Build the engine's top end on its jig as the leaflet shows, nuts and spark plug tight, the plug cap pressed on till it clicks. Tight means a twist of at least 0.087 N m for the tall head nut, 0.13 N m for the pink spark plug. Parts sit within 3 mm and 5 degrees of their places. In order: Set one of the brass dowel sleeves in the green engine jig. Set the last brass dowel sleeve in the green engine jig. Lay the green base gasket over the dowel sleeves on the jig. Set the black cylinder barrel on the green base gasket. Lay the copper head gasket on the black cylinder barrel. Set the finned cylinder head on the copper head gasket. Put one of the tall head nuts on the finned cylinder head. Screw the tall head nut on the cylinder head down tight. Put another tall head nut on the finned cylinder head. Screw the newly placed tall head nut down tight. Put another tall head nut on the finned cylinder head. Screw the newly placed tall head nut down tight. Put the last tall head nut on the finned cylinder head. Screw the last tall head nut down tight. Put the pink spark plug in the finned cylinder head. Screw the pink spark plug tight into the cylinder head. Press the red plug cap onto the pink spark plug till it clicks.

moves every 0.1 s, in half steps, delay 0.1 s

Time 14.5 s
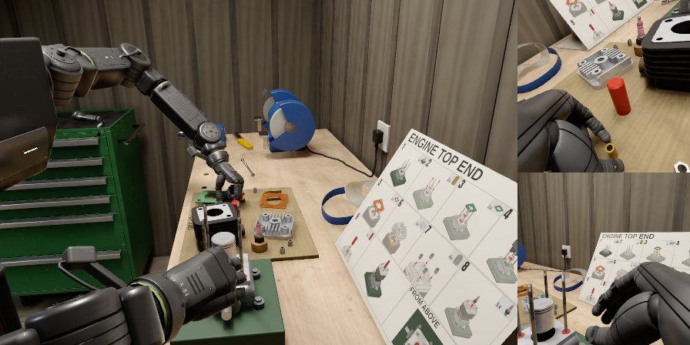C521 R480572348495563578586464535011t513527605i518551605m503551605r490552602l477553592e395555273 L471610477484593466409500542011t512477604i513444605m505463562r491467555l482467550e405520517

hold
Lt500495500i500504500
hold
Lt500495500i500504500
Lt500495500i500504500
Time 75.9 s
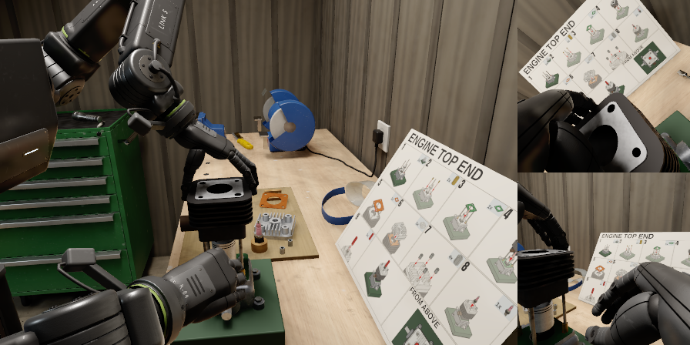C521 R480572347495562578586464535011t513527605i518551605m503551605r490552602l477553592e395555273 L479560383500600500400500491081t513509603i518404599m504404602r489404599l476410584e452471442

L496508501
L498508502
L497508504
L497508504e512518502
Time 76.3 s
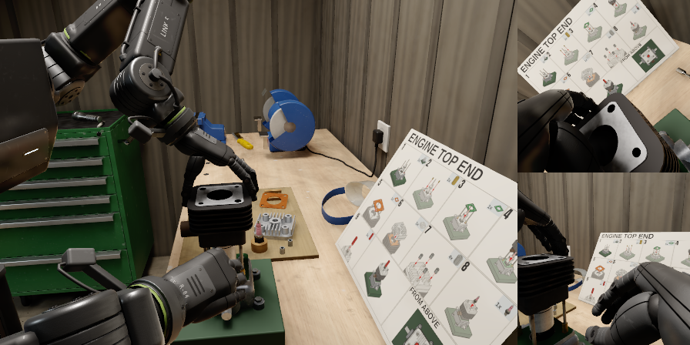C521 R480572347495562578586464535011t513527605i518551605m503551605r490552602l477553592e395555273 L479563383500600500400500490081t513509603i518404599m504404602r489404599l476410584e454474442

L497506504
L497506504
L497508504t498458498
L497508504
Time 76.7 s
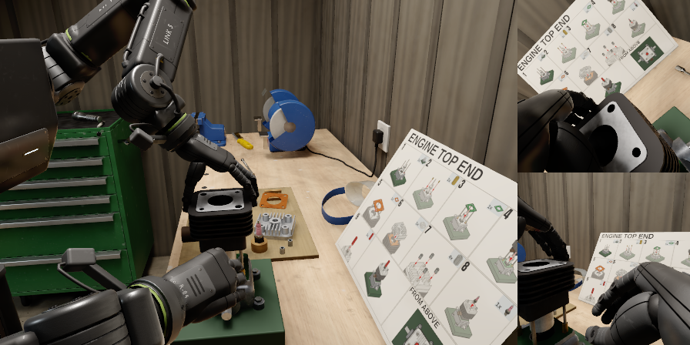C521 R480572347495562578586464535011t513527605i518551605m503551605r490552602l477553592e395555273 L479565383500600500400500491081t513509603i518404599m504404602r489404599l476410584e456476442

L496508501
L496508501
L496508501
L497506504
